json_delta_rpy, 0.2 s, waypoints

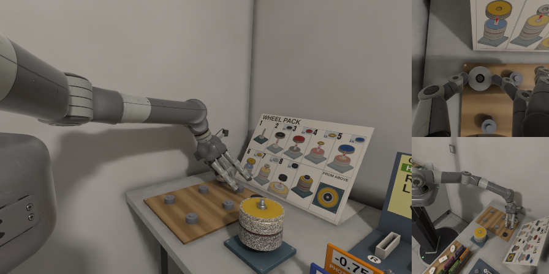R 857 -87 35, 35 -32 -88, -65 -76 1, 50, tips 0 -38 176, 30 116 164, 0 36 178, -30 115 165. Base. Camera 10 -256 374, 94 26 -21, 27 -96 1

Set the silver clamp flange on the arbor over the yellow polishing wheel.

{"arm": {"position": {"x": -6.3, "y": -2.8, "z": 16.8}, "grip": 0.23, "thumb": {"thumb_x": 0.0, "thumb_y": 10.7, "thumb_z": -2.0}, "index": {"index_x": 0.0, "index_y": -8.0, "index_z": 5.5}, "middle": {"middle_x": 0.0, "middle_y": -14.8, "middle_z": -3.0}, "ring": {"ring_x": 0.0, "ring_y": -7.6, "ring_z": 5.2}}}
